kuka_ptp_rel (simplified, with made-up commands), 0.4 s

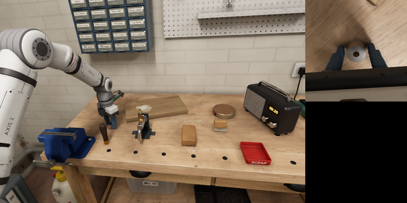R joints 21 39 95 0 47 -154, 598 -202 18, 0 0 -100, -72 -69 0, 46. Torso joints 488. Camera -171 -385 550, 88 -4 -48, -8 -99 -6

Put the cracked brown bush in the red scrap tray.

PTP_REL {A1 0.09, A2 -2.17, A3 -0.57, A4 0.00, A5 2.72, A6 -0.09}
